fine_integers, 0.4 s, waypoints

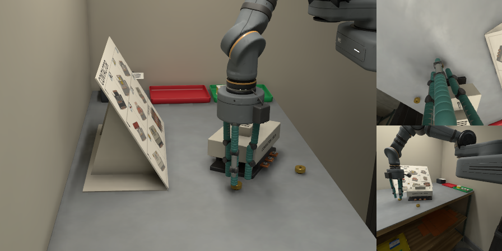R 508 358 888, 0 0 -100, 99 11 0, 36. Base. Camera 722 1446 1427, -9 -93 -36, -100 9 1
50810,35826,88762,-20957,-23343,-16,3556,0,0,0

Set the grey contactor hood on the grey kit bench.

50790,35814,90883,-20956,-23345,-10,7559,0,2,0
